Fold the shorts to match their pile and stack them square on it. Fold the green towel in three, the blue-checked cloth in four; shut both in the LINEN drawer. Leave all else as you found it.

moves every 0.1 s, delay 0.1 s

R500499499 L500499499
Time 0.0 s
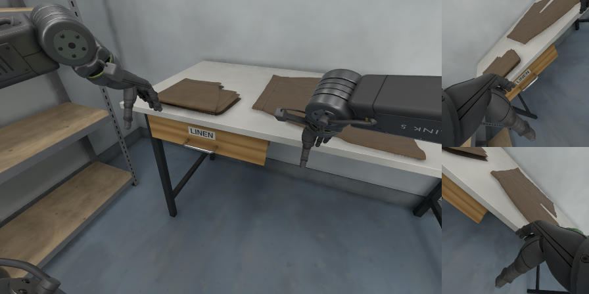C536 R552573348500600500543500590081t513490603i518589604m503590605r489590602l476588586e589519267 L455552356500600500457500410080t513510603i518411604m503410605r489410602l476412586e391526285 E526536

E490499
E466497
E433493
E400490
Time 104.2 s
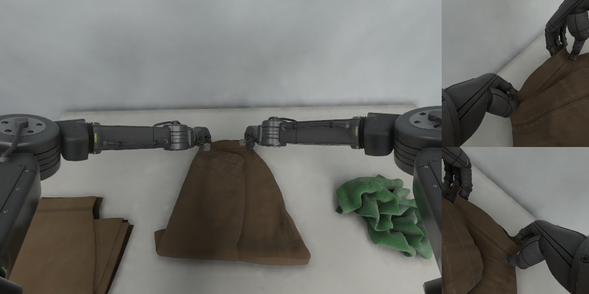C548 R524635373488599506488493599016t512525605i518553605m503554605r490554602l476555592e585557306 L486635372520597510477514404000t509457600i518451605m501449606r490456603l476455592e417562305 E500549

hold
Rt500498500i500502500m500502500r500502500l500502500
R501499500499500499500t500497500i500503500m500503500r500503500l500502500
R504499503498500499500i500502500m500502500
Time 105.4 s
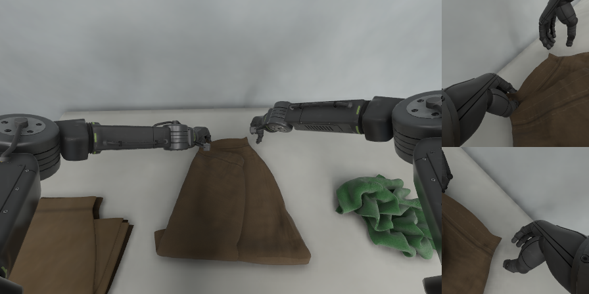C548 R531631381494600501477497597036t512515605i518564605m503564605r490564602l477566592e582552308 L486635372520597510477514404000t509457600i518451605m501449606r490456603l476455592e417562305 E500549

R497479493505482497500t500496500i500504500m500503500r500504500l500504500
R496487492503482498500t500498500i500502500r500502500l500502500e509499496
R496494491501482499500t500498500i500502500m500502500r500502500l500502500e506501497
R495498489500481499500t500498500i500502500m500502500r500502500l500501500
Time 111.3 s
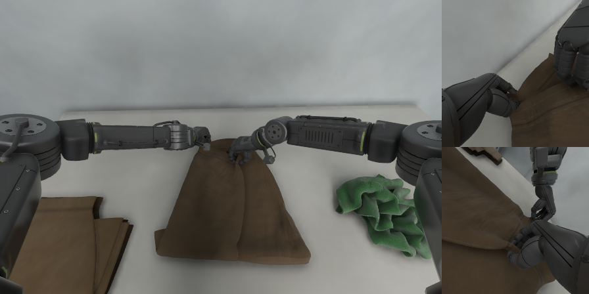C548 R514636356496600501405496532011t514532601i518554604m503559604r489557602l476559592e589563304 L486635372520597510477514404000t509457600i518451605m501449606r490456603l476455592e417562305 E500549

R499499499t499495502i500501501m500499501r500497500l501496500
Ri500500501m500499501r500497500l501497500
R499499500t500497501m500499500
R498499500t500503500i500497500m500497500r500498500l500498500
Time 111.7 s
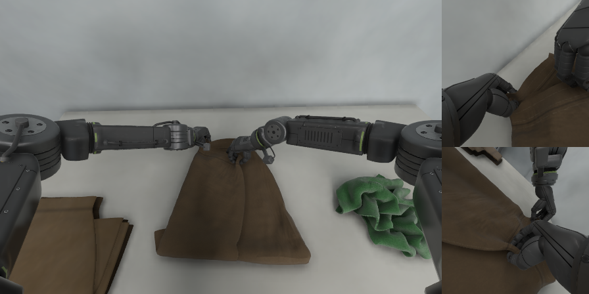C548 R514636356496600501405496532014t513529603i518553605m503557605r489553602l477554592e589562304 L486635372520597510477514404000t509457600i518451605m501449606r490456603l476455592e417562305 E500549

Rt501509498i500495499m500496499r500498500
Rt501508498i500496499l500498500
R499500499t500503499r500498500l500498500
Rt500504499i500497499m500497499r500498500l500498500
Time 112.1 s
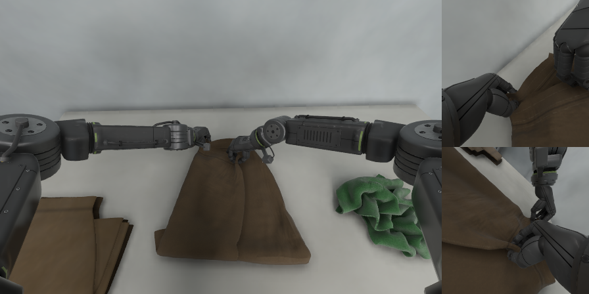C548 R514636356496600501405496532005t514534602i518550604m503553604r489550602l477552592e588563304 L486635372520597510477514404000t509457600i518451605m501449606r490456603l476455592e417562305 E500549

R499500499
Rt501507498i499495499m500497500l500499500
R499499499t502516493i499490497m501495499r500499500l500499500
R499499499t503523487i499485494m501493497r500498500l500498500
Rt504528482i499481491m501491496r500498500
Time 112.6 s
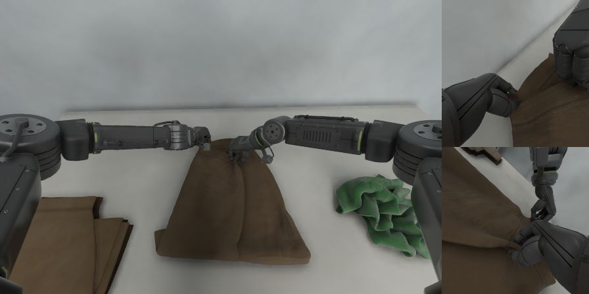C548 R513636356496600501406496532002t513535602i517549604m503551604r489548602l477550592e588563304 L486635372520597510477514404000t509457600i518451605m501449606r490456603l476455592e417562305 E500549

R498500499t505529481m500491496r500498500l500498500
Rt504529481i499479490r500498500
Rt504530480m500491496l500498500
R499500500i497477489m501491496r500498500
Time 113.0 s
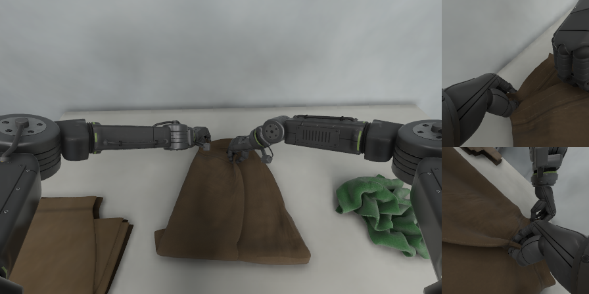C548 R513636356496600501405496532000t515538601i519550605m503548604r489546602l477547592e588563305 L486635372520597510477514404000t509457600i518451605m501449606r490456603l476455592e417562305 E500549

Rt505530480l500498500
Rm500491496
R500500499t504530479m500490496r500499500
Rt504531479
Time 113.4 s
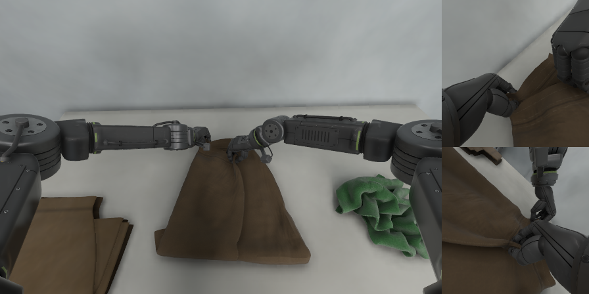C548 R513636356496600501405496532000t515538602i519550605m504547604r489544602l477545592e587563305 L486635372520597510477514404000t509457600i518451605m501449606r490456603l476455592e417562305 E500549

Ri497476489r500499500
Rl500499500
Ri497475488m499490495r500498500
R500497500t504532478
R501493501m500490495l500499500
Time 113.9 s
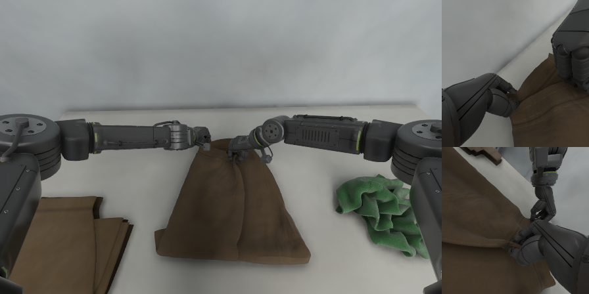C548 R513636356496600501405496532000t515538602i518550606m503546604r489543603l476544592e587563305 L486635372520597510477514404000t509457600i518451605m501449606r490456603l476455592e417562305 E500549

R502487502i498474488e500493501
R502483502m502490495e500490502
R502482502i498474487
R501484502t505533477i498474487r500499499l500499500
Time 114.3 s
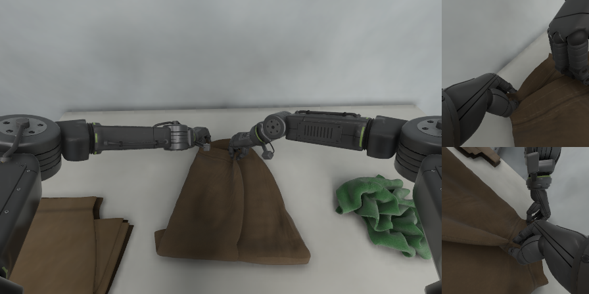C548 R513632357496600501405496532000t515538602i517550606m504546604r489542603l476543592e588561305 L486635372520597510477514404000t509457600i518451605m501449606r490456603l476455592e417562305 E500549

R501487502t504533477
R501491501
R501494500r500499500
hold
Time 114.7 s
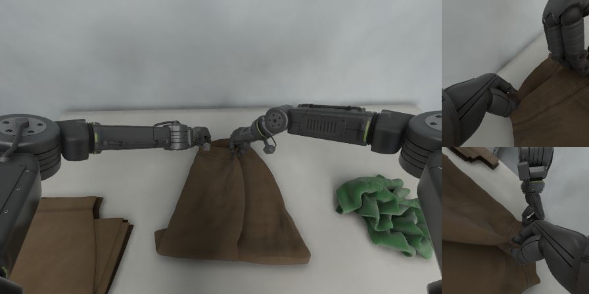C548 R514628358496600501405496532000t516538602i519550606m506546604r489542602l476543592e589558305 L486635372520597510477514404000t509457600i518451605m501449606r490456603l476455592e417562305 E500549

hold
hold
R501497503501498499500
R503495508503496499500
R504492515505493499500
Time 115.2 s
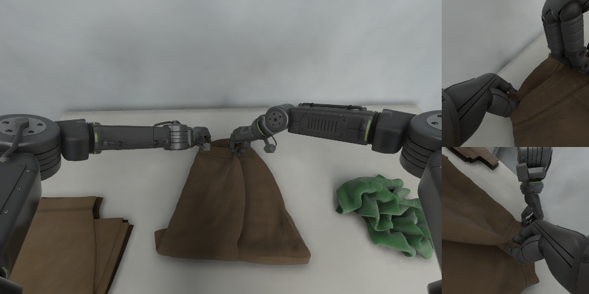C548 R514627358497600501405496532000t516538602i519550606m506546604r489542602l476543592e589558305 L486635372520597510477514404000t509457600i518451605m501449606r490456603l476455592e417562305 E500549

R505492520507491498500
R505494524508490498500
R505497526508489498500
R505501528509489498500
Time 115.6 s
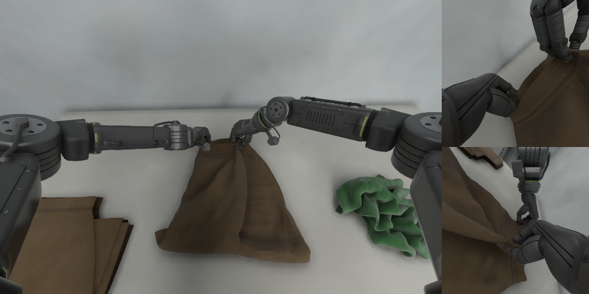C548 R515625364498600507403496524000t516538602i519550606m506546604r489541602l476543592e586560306 L486635372520597510477514404000t509457600i518451605m501449606r490456603l476455592e417562305 E500549

R505504528509489498500
R505509523508490499500
R504512516507492499500
R503516508505494499500
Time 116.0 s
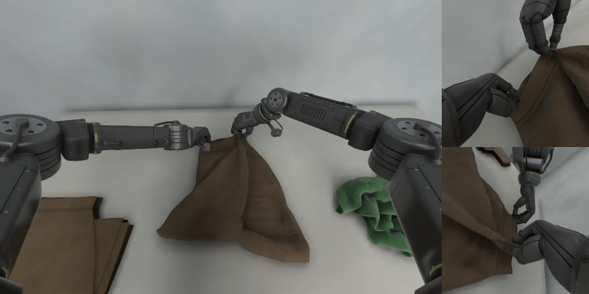C548 R517626374498599516401496510000t516538602i519550606m506546605r489541602l476543592e580565307 L486635372520597510477514404000t509457600i518451605m501449606r490456603l476455592e417562305 E500549

R501517503503496499500
R501516500501497500500e488509502
R500514499
R501509499
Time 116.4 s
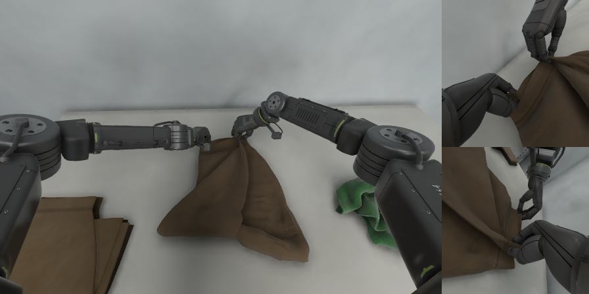C548 R517632378497598521400497502000t516538602i519550606m506546605r489541602l476543592e576569308 L486635372520597510477514404000t509457600i518451605m501449606r490456603l476455592e417562305 E500549

hold
hold
hold
hold
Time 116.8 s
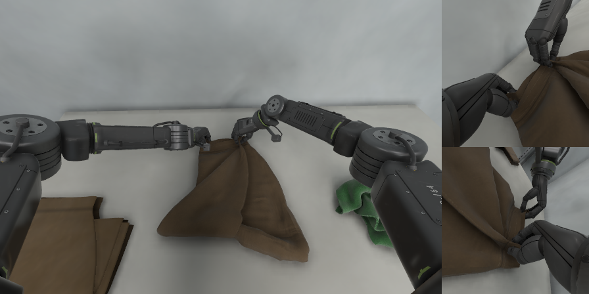C548 R518634378497598521400496501000t516538602i519550606m506546605r489541602l476543592e575570308 L486635372520597510477514404000t509457600i518451605m501449606r490456603l476455592e418562305 E500549

R500502499500498498500
R499504499500497496500t503532478i497474487
R499504498500497496500t501525485i497479491m498492496r500502500l500502500
R500502498500498496500t499507497i498490496m498498499r500506500l500505500
R501502499500499497500t497492502i499500499m499504501r500510500l500511500
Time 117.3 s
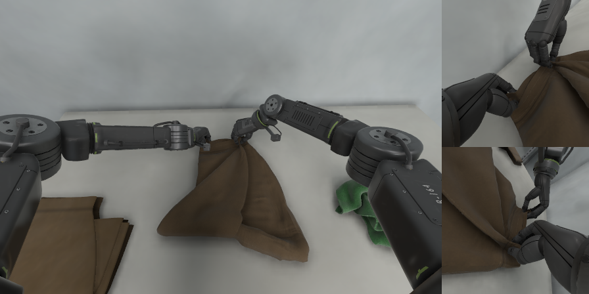C548 R517635378499598521400499499000t516538602i519550606m505546605r489541602l476543592e573570309 L486635372520597510477514404000t509457600i518451605m501449606r490456603l476455592e418562305 E500549

R502501499500499497500t497492502i499499499m500502500r500507500l500505500 L500500499499501500500
R502500499500500497500t497487502i500504499m500506500r500508500l500505500
R502499499500500497500t498491501i500503500m500503500r500502500l501502500
R503499499t500493500i500507500m500508500r500505500l500506500
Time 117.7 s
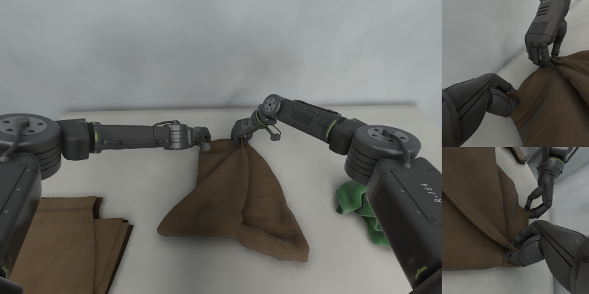C548 R518636378502598521400503497009t513529604i518550605m504550605r489551602l476551592e572570309 L486635372520597509477514404000t509457600i518451605m501449606r490456603l476455592e418562305 E500549

R503499499500500498500t500499500i500505500m500505500r500502500l500504500
R504499499500500497500t501496500i499509500m499508499r500506500l500507500
R504498498501499497500t500497500i499506500r500503500l500504500
R504498498501499497500t500493500i499508500m499508500r500506500l500506500
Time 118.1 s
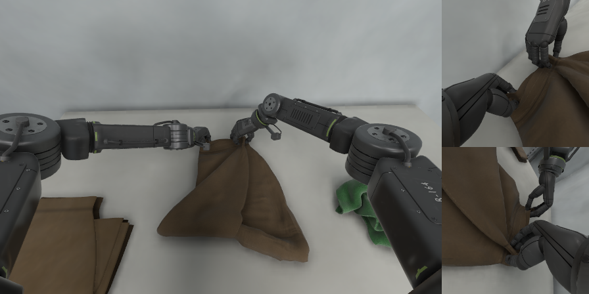C548 R519635378505598521400506498021t512524605i518557605m503558605r489555602l476557592e572569309 L486635372520598509477513404000t509457600i518451605m501449606r490456603l476455592e418562305 E500549

R504498499i500506500m500503501r500504500
R504499499500500498500t500494500i500508500m501502501r500505500l500505500
R504499499500500497500r500504500l501504499
R504499499t500496500i500506500m500502500r500505500l501505499
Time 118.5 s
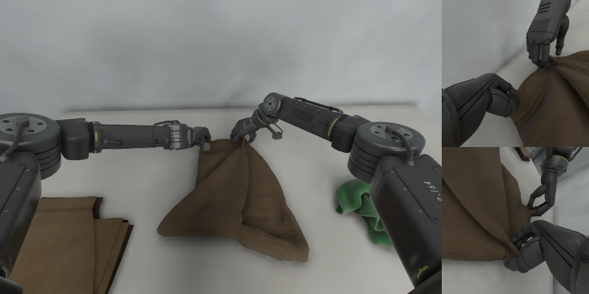C548 R521635378508597521400509497035t512517604i517565605m503564605r489562602l476563592e573568309 L486635372520598509477513404000t509457600i518451605m501449606r490456603l476455592e418562305 E500549

R504498499500500497500t500497500i501505500m500503500
R504499499t500496500i501506500m500505500r500504500l500504500
R504499498500500497500i501504500
R504499498t500495500i500505500m500505499r500504500l500503501
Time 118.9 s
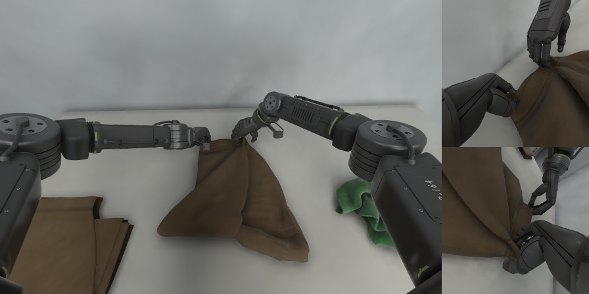C548 R522635378511597521401512497044t512513604i518571605m503568606r489567602l477568591e573567309 L486635372520598509477513404000t509457600i518451605m501449606r490456603l476455592e418562305 E500549

R504499498500499498500l500503500
R503500499500499502500t501496500i500503500m500504499r500503500l500503500
R503502499500498505500
R504503499500498509500i501500500m500500501
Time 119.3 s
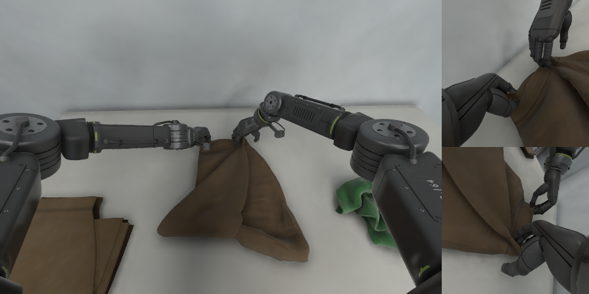C548 R523635378512597521401513496054t512508604i517575605m503573605r489571602l477572592e574567309 L486635372520598509477513404000t509457600i518451605m501449606r490456603l476455592e418562305 E500549

R503504498500497511500i501498501m500498501
R502505498500498511500
R502505499499498509500i500497500m500498500
Ri500496500m500498500
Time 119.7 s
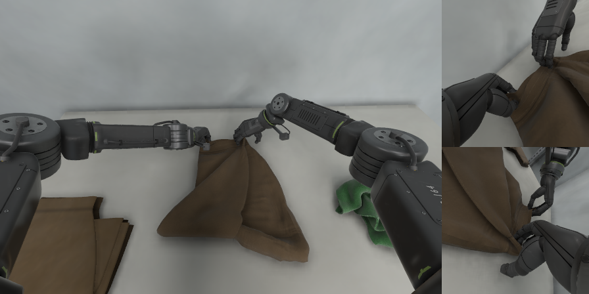C548 R524636378501598521400503493055t513507604i518576605m504573605r489571602l477574592e575571308 L486635372520598509477513404000t509457600i518451605m501449606r490456603l476455592e418562305 E500549

hold
R500501498i500496500
Ri500495500
Rm500498500
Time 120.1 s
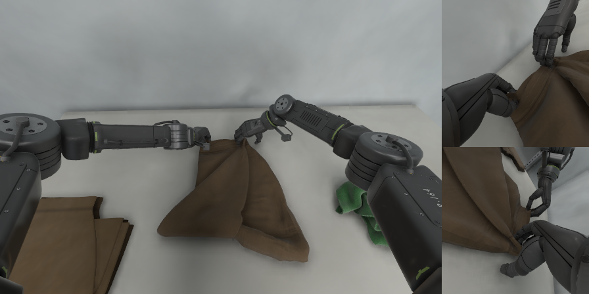C548 R524636378495598520400496492054t513507604i517574605m504572605r489571602l477574592e574573308 L486635372520598509477513404000t509457600i518451605m501449606r490456603l476455592e418562305 E500549

Ri501495501
Rt500502500i500494501m500497500r500498500l500498500
R499501498500500500500t500507500i500495500m500498500r500495500l500494500
R498502498t500502500i500498500m500498500r500498500l500498500
R497502499500500501500t500503500i500496500m500496500r500498500l500498500
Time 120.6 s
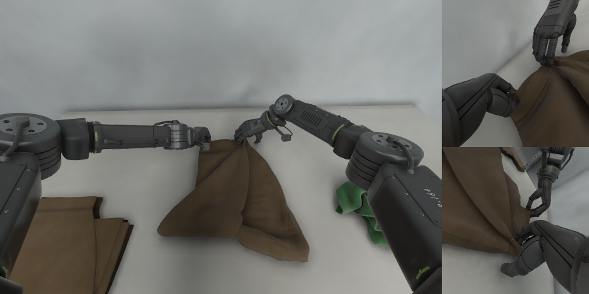C548 R524636378494598520400496492050t513509605i517572605m504570605r489569602l477571592e574573308 L486635372520598509477513404000t509457600i518451605m501449606r490456603l476455592e418562305 E500549

R497502499t500503500i500495500m500495500r500497500l500498500
R497502498500499501500i500495500m500495500l500497500
R497502498500499501500t499504500i500495500m500495500r500495500l500496500
R497502499t499504500i501495500m500496500
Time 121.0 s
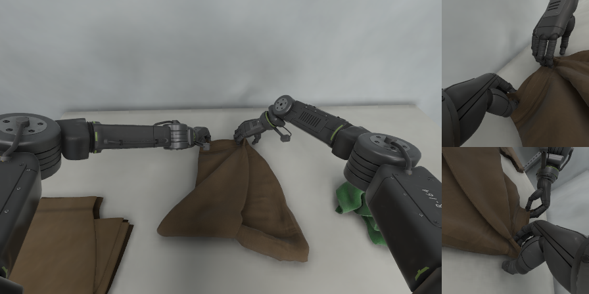C548 R523636378493598520401494492042t513513605i517569605m504567605r489566602l477568592e573573308 L486635372520598509477513404000t509457600i518451605m501449606r490456603l476455592e418562305 E500549

R497502499t500504500i501495500m500495500r500495500l500496500
R497502499t500504500i501495500m500496500l500497500
R497502498t500504500i500495500m500495500r500496500l500496500
R497502498t500504500i500496500m500496500l500497500
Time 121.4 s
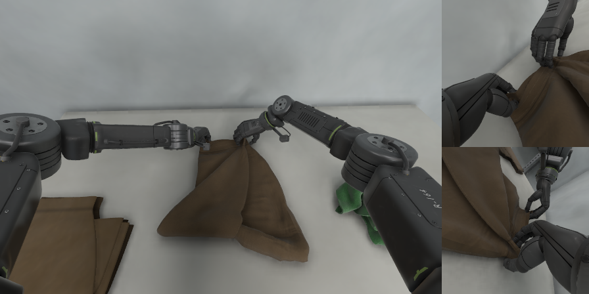C548 R522637378491598520401493491033t513517605i517564605m504562606r489561602l477563592e573574308 L486635372520598509477513404000t509457600i518451605m501449606r490456603l476455592e418562305 E500549

R497502499t500504500i500496500m500494500r500496500l500495500
R497502499t500504500i501496501
R497502499t500505500i501496501m500494500r500495500l500495500
R497503499t500505500i500495500
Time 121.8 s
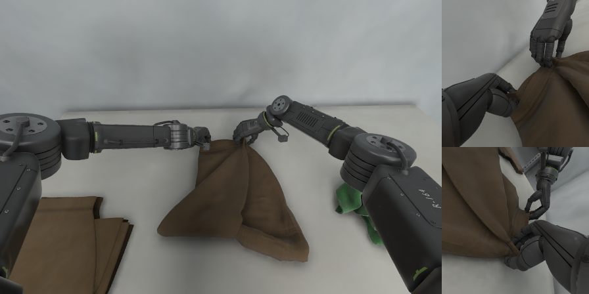C548 R521636378491598520401493491025t513521605i517560605m503557606r489556602l477558592e572574308 L486635372520598509477513404000t509457600i518451605m501449606r490456603l476455592e418562305 E500549

R497503499500500500500t500505500i500494500m500494500r500496500l500496500
R497503498t500505500i500494500m500495499
R497503498t500506500i500494500m500494499r500496500l500496500
R497504499i500493500
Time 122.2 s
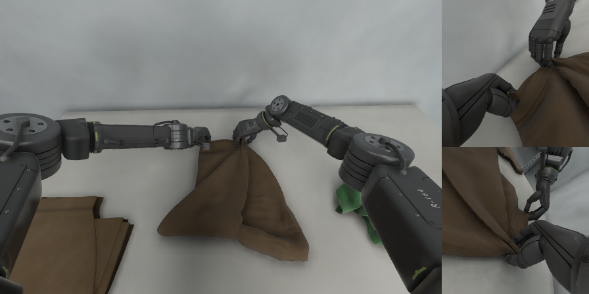C548 R519636378491598520401492491016t513525605i517555606m503553606r489552602l477553592e572574308 L486635373520598509477513404000t509457600i518451605m501449606r490456603l476455592e418562305 E500549

R498504499t501513496i500493498m500495498r500494500l500494500
R498504499t503529487i500484494m500490496r500494500l500494500
R498504499t506540475i499478489m501487494
Rt506537475i499477489m501487494
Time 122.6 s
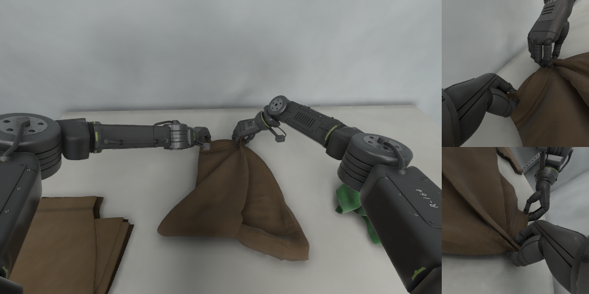C548 R518636378491598520401492491004t513533604i518550605m503549605r489546602l476547592e571574308 L486635373520598509477514404000t509457600i518451605m501449606r490456603l476455592e418562306 E500549

hold
hold
hold
Rm500486493r501498499l500499500
hold
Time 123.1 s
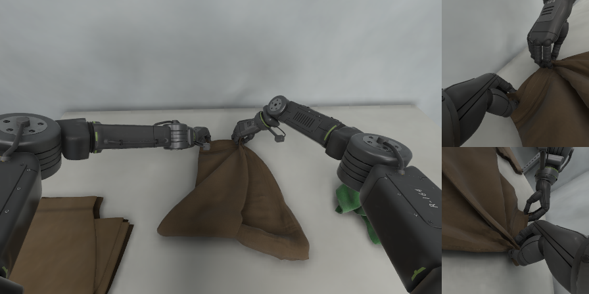C548 R518636378491598520401492491002t513535603i517550605m504549605r489545603l476545592e571574308 L486635373520598509477513404000t509457600i518451605m501449606r490456603l476455592e418562306 E500549

Rt506535476
R500503499r500498500
R500500498500502499500i499476489 L500497499
R500496498499504499500 L499494498
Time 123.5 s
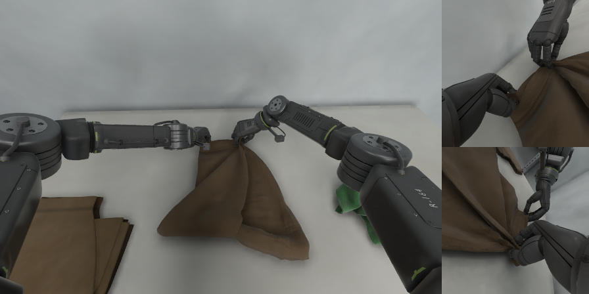C548 R518636378491598520401492491002t513535603i517550605m500548605r489544603l476544592e571574308 L486635373520598509477513404000t509457600i518451605m501449606r490456603l476455592e418562306 E500549

R500491496499506500500r500498499l501499500e512490500 L499490497
R500485495498508500500t506536476i498476488m504487494e515487499 L499486496499500499500
R501481494498509500500e516485500 L499484496
R501479494498510500500m503486494 L499483496498500499500
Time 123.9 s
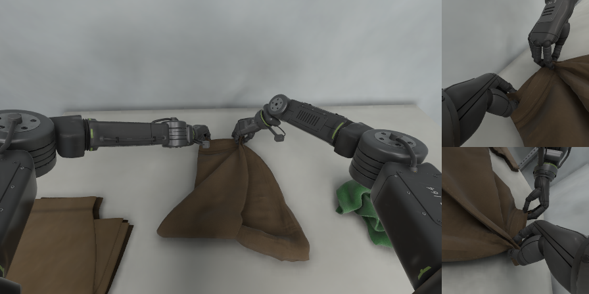C548 R518633377493598519400493499001t514535603i518550606m502548605r489543602l477544592e575571307 L486631371521597508477513404000t509457600i518451605m501449606r490456603l476455592e417560304 E500549

R501479494498510500500r500498500 L499484496498500499500e499485501
R501480495497510500500 L499483496
R501482496497509500500i498475488l500499500 L499485496499500499500
R501484496498507500500 L499487496
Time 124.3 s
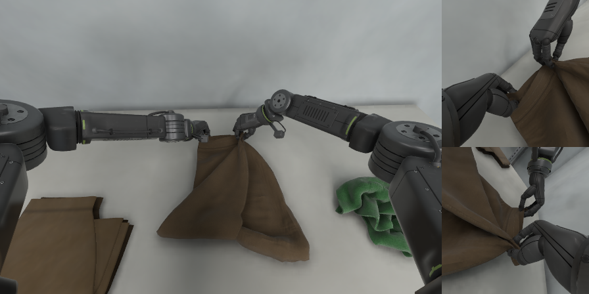C548 R518627375495598517401493509001t514535603i518550606m500548606r489542602l477543592e581566307 L486627371522597506477512403000t509457600i518451606m501449606r490456603l476455592e415555305 E500549

R501487497499506500500 L499490497499501499500
R501490498499504500500t505536475 L499492497
R501494498499503500500 L499496498499500500500
Rm504486493
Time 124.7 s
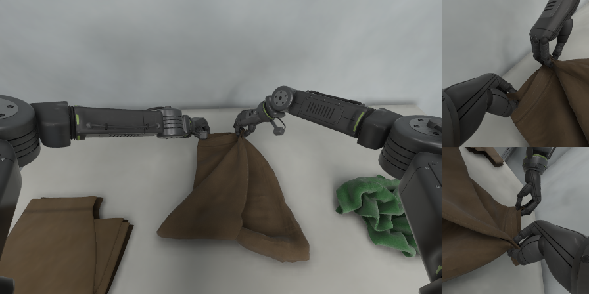C548 R518622374495599515402493517001t513535603i518550606m500548606r489542602l477542592e584562306 L486623370523597505476511403000t509457600i518451606m501449606r490456603l476455592e414552304 E500549

R501499499
hold
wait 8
R500494497502501499500 L499494497
R500487493504502499500 L498487495
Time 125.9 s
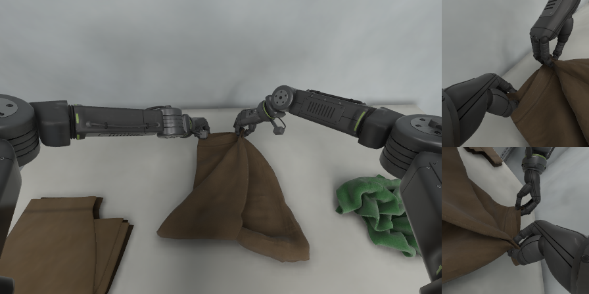C548 R518622374495599515402493518001t513535603i518550606m500548606r489542603l477542592e584562306 L486623370523597505477510403000t509457600i518451606m501449606r490456603l476455592e414552304 E500549

R499478489507503498500 L498478492499499499500
R499472486509503497500 L497472490e493481496
R499469484510503497500 L497468490498499499500e493476495
R498467484510504497500e513466493 L497466490498499499500
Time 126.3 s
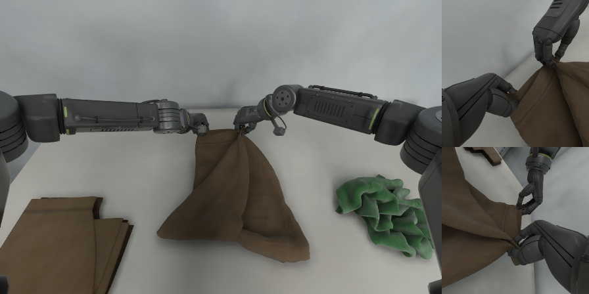C548 R518615371498597523402494520001t513535603i518550606m500548606r489542603l477542592e589556305 L485615367524597504478510403000t509457600i518451606m501449606r490456603l476455592e412548303 E500549

R498467485510504498500e511466493 L497466490498499499500
R498466486510504498500e508466493 L497466490498499499500
R498466487509503498500e507468492 L497466491498499499500
R498466487509503497500e506473492 L497466491498499499500
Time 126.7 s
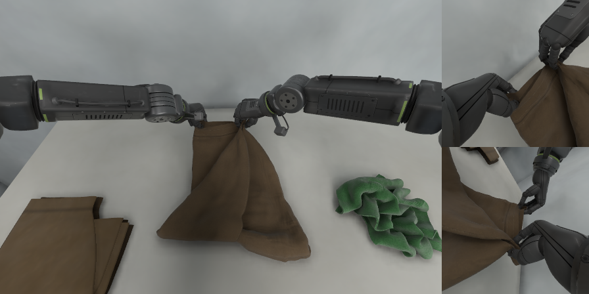C548 R517603366502594535403493524001t513535603i518550606m500548606r489542603l477542592e594544302 L485604364525597502479508403000t509457600i518451606m501449606r490456603l476455592e409540301 E500549

R498466488508503497500e504477493 L497465491498499498500
R499466489508503497500e505480492 L497465491498499498500
R499465490508503497500 L497465491498499498500
R499465490508502497500 L497464491498499498500
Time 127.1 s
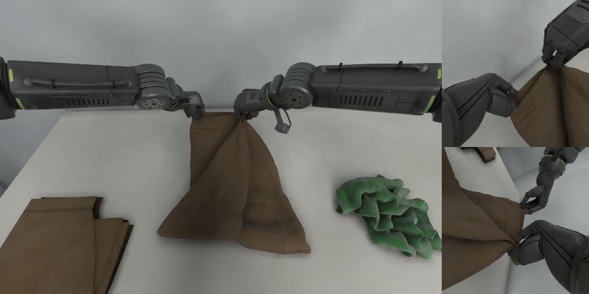C548 R517592363506590544404493526001t513535603i518550606m500548606r489542603l477542592e596535299 L484592362527596501481506402000t509457600i518451606m501449606r490456603l476455592e407533298 E500549

R499465491508502497500 L497464492498499498500
R499465492508502497500 L497464493498499498500
R499465494508503497500 L497464496498500498500
R499465496507503497500 L497465497498500498500
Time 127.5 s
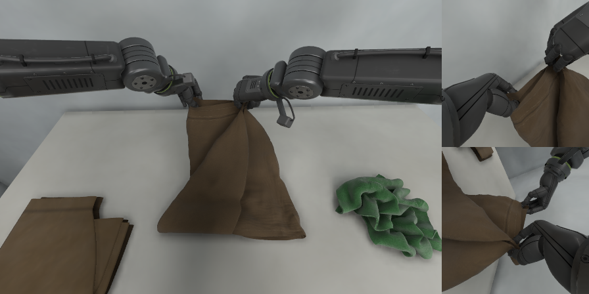C548 R516580360509585552404494527001t513535603i518550606m500548606r489542603l477542592e598530296 L483580359530596499482504402000t509457600i518451606m501449606r490456603l476455592e404528295 E500549

R499464497506503497500e497482495 L497464498498500498500e499487494
R499464498505502498500e496481495 L497464499498500498500e501487495
R499464498505502498500e496481494 L497463499498500498500e501487495
R500465499505502498500 L497464500498501499500
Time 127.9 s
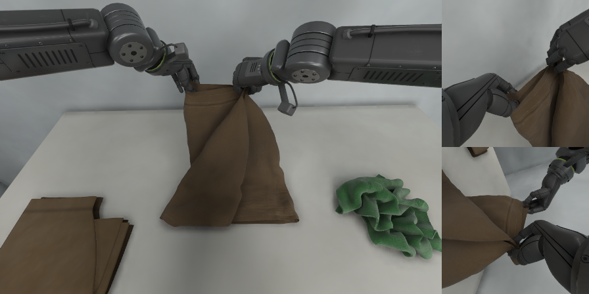C548 R516568360513581558405494529001t513535603i518550606m500548606r489542603l477542592e598524294 L483568359532595496482502402000t509457600i518451606m501449606r490456603l476455592e404524292 E500549

R500467499505502498500 L498468500498501499500
R500471499504502498500 L498471500
R500477499 L498477500499500499500l500501500
R500483500502501499500 L498483499
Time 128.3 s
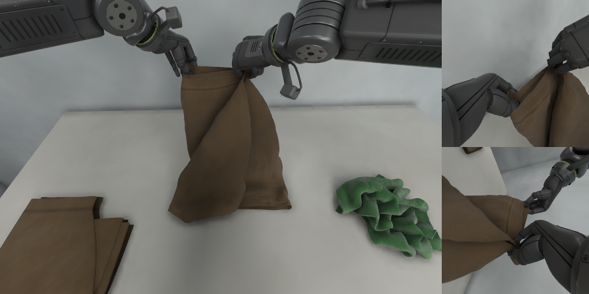C548 R515557360515577561405494530001t513535603i518550606m500548606r489542603l477542592e597519292 L482557359533594494481500402000t509457600i518451606m501449606r490456603l476455592e404521291 E500549

R501490500 L498489499
R501494500501501499500
hold
hold
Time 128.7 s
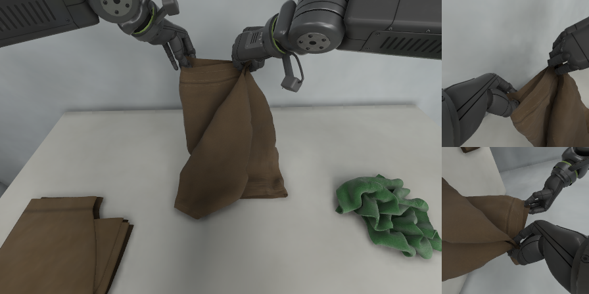C548 R515554360516577562405495531001t513535603i518550606m500548606r489542603l477542592e597517291 L482554359534594494481500402000t509457600i518451606m501449606r490456603l476456592e404520291 E500549

hold
hold
hold
hold
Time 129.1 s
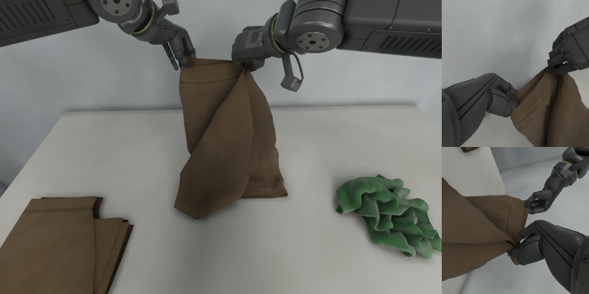C548 R515554360516577562405495531001t513535603i518550606m500548606r489542603l477542592e596517291 L482554359534594494481500402000t509457600i518451606m501449606r490456603l476456592e404520291 E500549

hold
R501496499e499496500 L499496499e501496500
R501490499e499490500 L499490499e501490500
R501482499e499483500 L499481499e501483501
R502474499e499477501 L499474499e501478501
R502467500e499473500 L499468499e501474501
